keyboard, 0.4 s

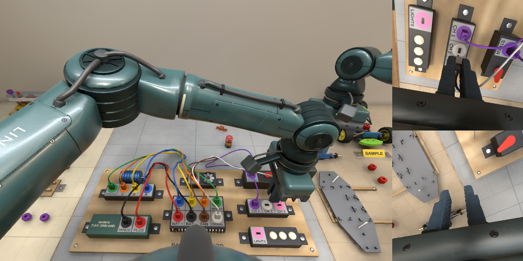R 308 368 328, -7 98 -20, -97 -1 25, 21. L 177 406 221, 0 100 0, 2 0 100, 8. Base. Head 0 43. Camera 1294, 0 68 73, 100 0 0

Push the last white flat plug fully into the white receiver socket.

R> a3 s1 k2 e1 L> f5 w4 x8
